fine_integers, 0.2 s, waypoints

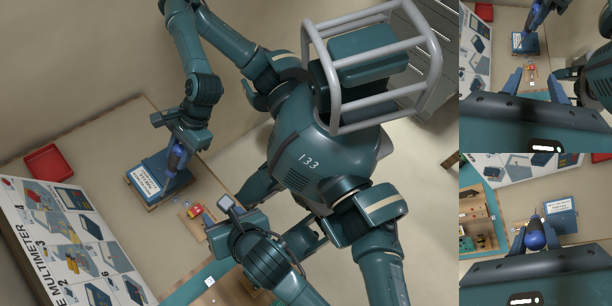R 379 -93 252, 36 12 -93, 29 -96 -2, 33. L 347 91 297, 1 -71 -71, -100 0 -1, 52. Base. Camera 496 311 970, -29 -44 -85, -91 41 10
37891,-9276,25220,-29821,-4357,-5799,3293,34692,9127,29700,17627,-17622,7351,5159,0,0,0

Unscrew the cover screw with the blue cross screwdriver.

38549,-12075,25016,-31079,1959,-4389,35,34693,9130,29681,17630,-17620,7350,5158,-13,3,0
